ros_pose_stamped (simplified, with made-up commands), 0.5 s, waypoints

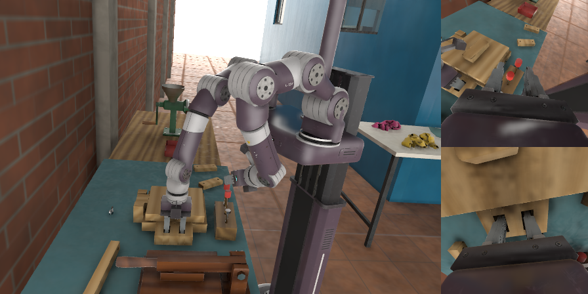R 443 54 28, 1 0 -100, -96 26 -1, 39. L 245 45 200, 6 -86 -51, -100 -8 1, 44. Base. Camera 687 936 683, -37 -86 -35, -93 35 10
right_pose: {position: {x: 0.4431, y: 0.0535, z: 0.0276}, orientation: {x: -0.607, y: 0.795, z: -0.003, w: 0.001}}
right_gripper: {position: 0.0388}
left_pose: {position: {x: 0.2453, y: 0.0453, z: 0.2005}, orientation: {x: 0.641, y: -0.588, z: 0.360, w: 0.338}}
left_gripper: {position: 0.0439}
base: {forward: 0.0000, left: 0.0000, turn_left: 0.000}

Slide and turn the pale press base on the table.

right_pose: {position: {x: 0.4432, y: 0.0535, z: 0.0277}, orientation: {x: -0.604, y: 0.797, z: -0.002, w: 0.000}}
right_gripper: {position: 0.0000}
left_pose: {position: {x: 0.2452, y: 0.0454, z: 0.2005}, orientation: {x: 0.641, y: -0.588, z: 0.359, w: 0.338}}
base: {forward: -0.0007, left: -0.0003, turn_left: 0.000}
